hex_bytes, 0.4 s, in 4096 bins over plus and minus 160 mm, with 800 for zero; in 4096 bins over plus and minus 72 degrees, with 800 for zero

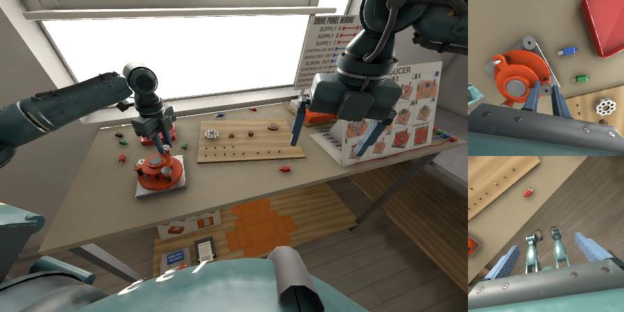R 181 210 260, 0 100 0, 97 0 -26, 110. L -218 346 412, 0 100 0, 43 0 90, 23. Base. Camera 429, 0 68 73, 100 0 0

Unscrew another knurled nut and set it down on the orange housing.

8008008008008008000007FF8008007F88052C2D32800800800
